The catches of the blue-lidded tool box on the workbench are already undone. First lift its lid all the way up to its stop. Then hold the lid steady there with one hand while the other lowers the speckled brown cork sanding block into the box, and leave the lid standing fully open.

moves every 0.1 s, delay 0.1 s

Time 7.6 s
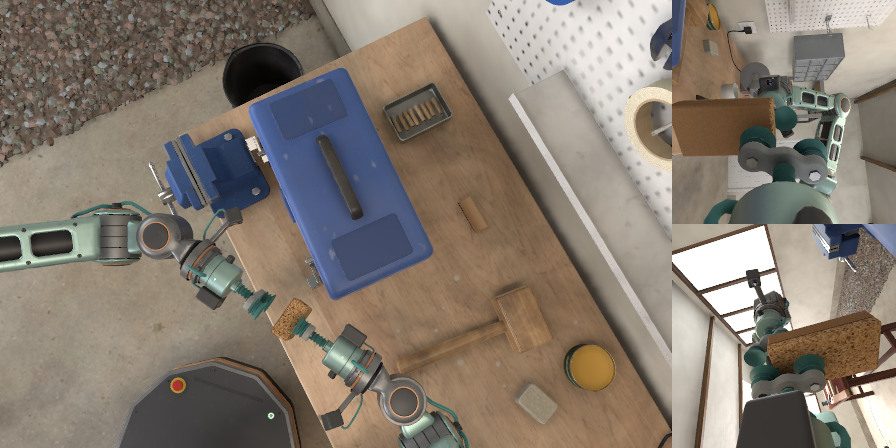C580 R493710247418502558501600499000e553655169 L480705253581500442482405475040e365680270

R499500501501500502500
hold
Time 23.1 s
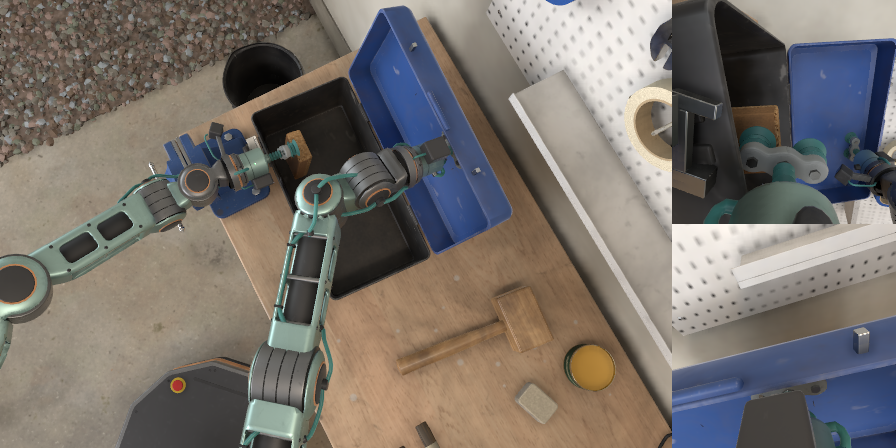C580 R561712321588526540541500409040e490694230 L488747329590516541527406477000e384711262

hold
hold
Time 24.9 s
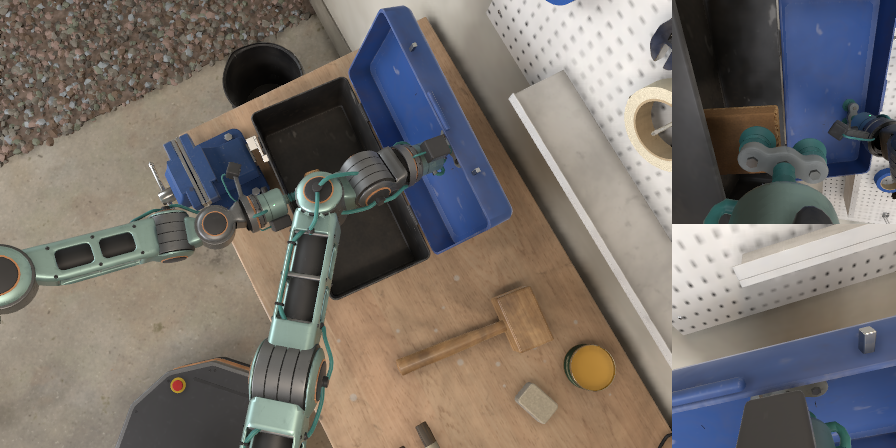C580 R561712322588526540541500409040e490694230 L497743308590518540528406478000e380705265

Le500504499
L501500500e498505498
R501500500 L501501500e501501499
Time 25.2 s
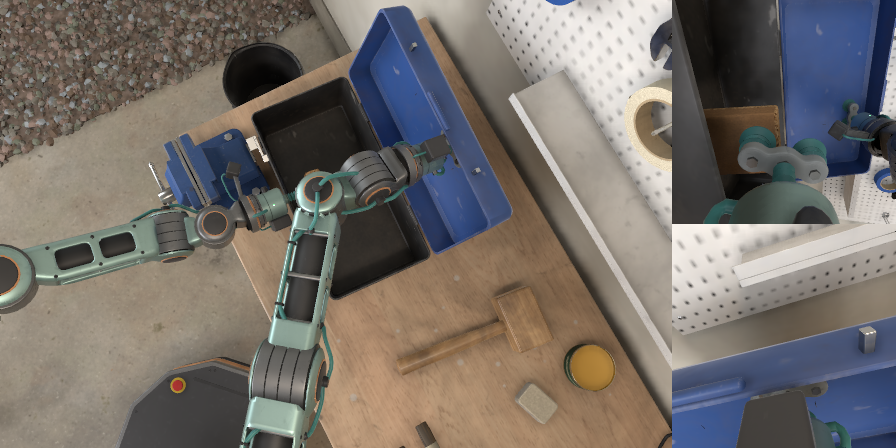C580 R561712322588526540541500409040e490694230 L497743308590517540528406478000e381705265

L500508500e503505498
L501514500e503512496
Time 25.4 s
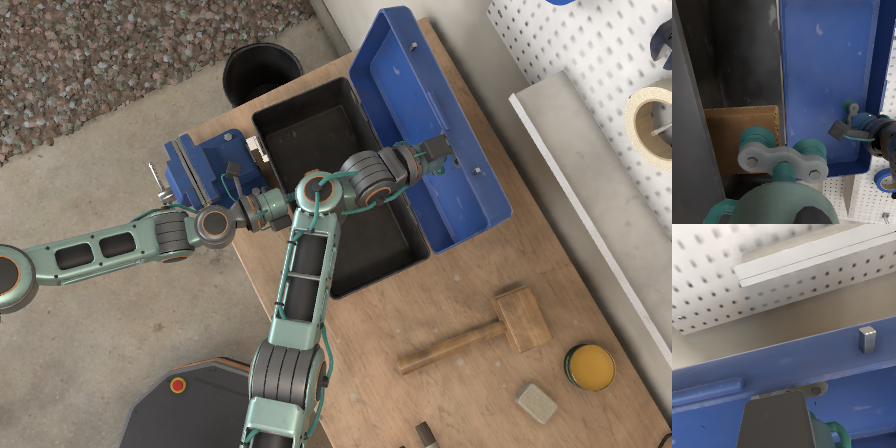C580 R561712322588526540541500409040e490694230 L497743308590518540528406478000e381705265

L501515500e503514495
L501512499e502512495
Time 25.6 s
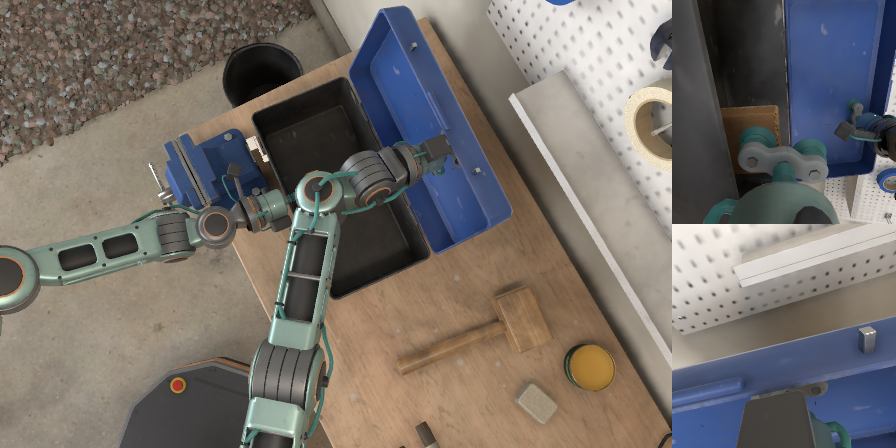C580 R561712322588526540541500409040e490694230 L497746308590518540528406478000e382706265

L501508499e501510496
L501505500e501508497
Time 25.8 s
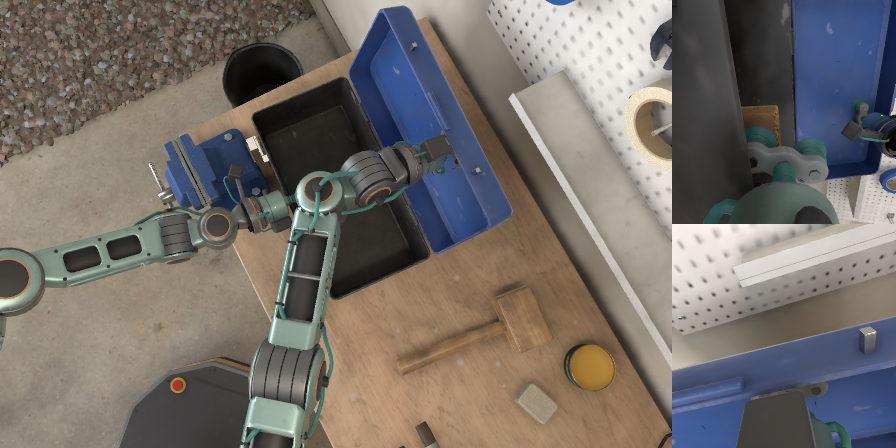C580 R561712322588526540541500409040e490694230 L497749308590518540528406478000e382708264

L500504500e499506497
Le500505498
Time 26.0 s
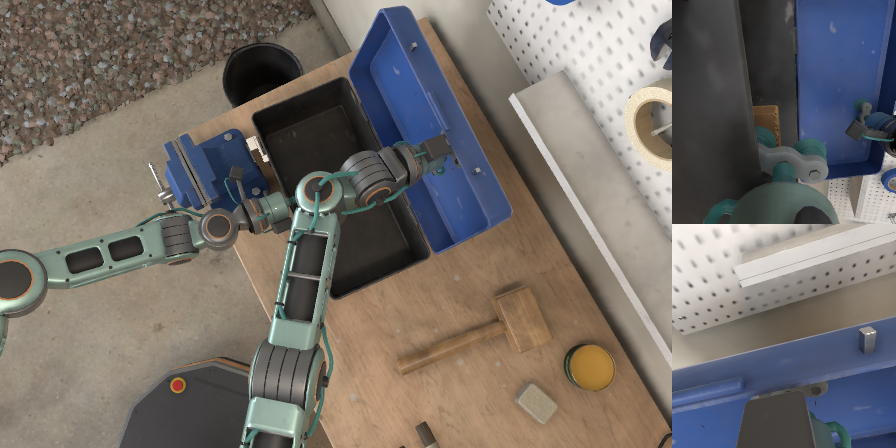C580 R561712322588526540541500409040e490694230 L498750308590518540528406478000e383709264

Le499505498
hold
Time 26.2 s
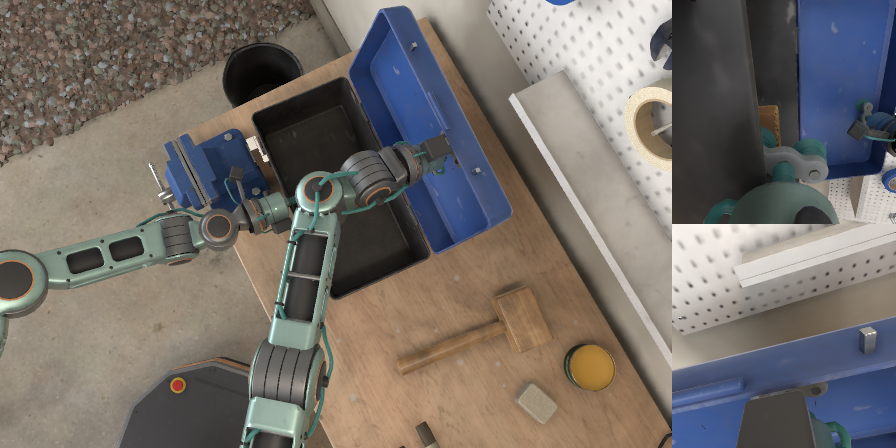C580 R561712322588526540541500409040e490694230 L497750308590518540528406478000e383709264

R501501500
hold
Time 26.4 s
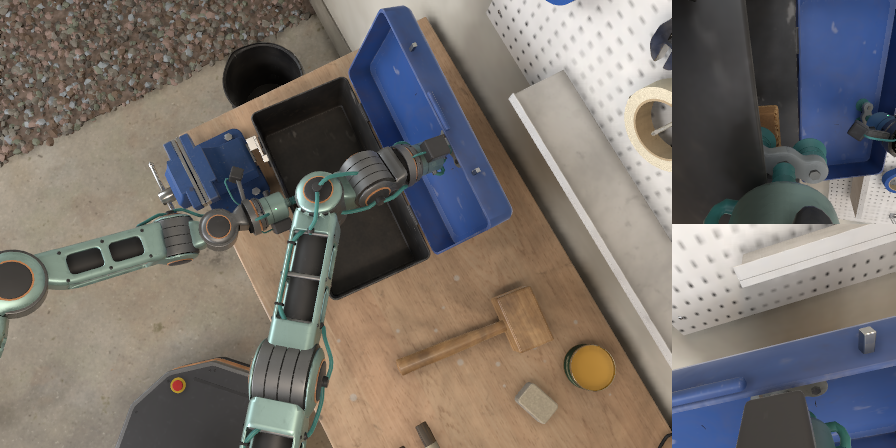C580 R561712322588526540541500409040e490694230 L497750308590518540528406478000e383709264

L501501500500500500530
L500501500
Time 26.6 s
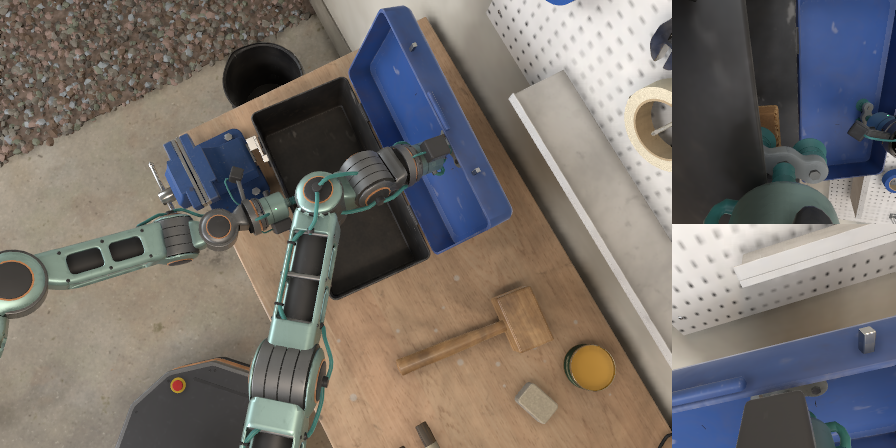C580 R561712322588526540541500409040e490694230 L497750308590518540529407479000e383709264

hold
L498500499
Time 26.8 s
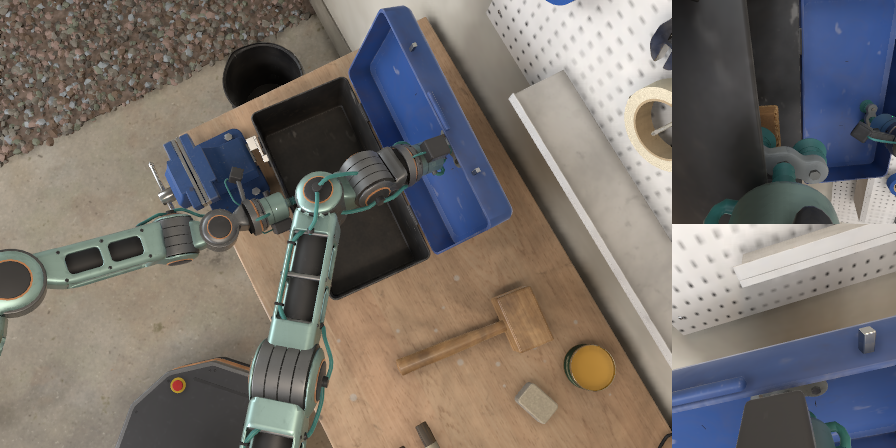C580 R561712322588526540541500409040e490694230 L497751308589520541530407479040e383708264

L497500499
L498500499e496505500
